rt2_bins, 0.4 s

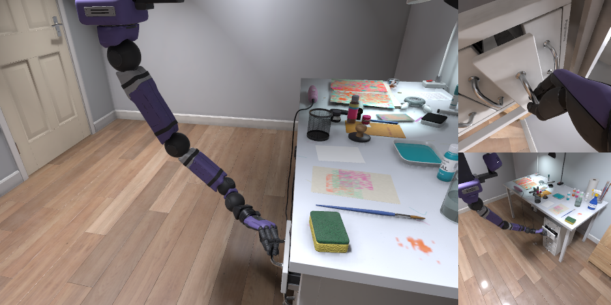R 575 -251 31, 35 -68 -64, 71 -26 66, 7, tips 15 41 122, 21 60 122, 4 66 123, -13 57 119, -28 74 108. Base. Camera 610 -987 803, -20 86 -47, 98 22 -2

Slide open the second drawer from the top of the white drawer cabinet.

0 117 128 128 129 129 126 255 129 138 123 127 123 126 128 126 126 128 127 128 128 128 128 128 128 128
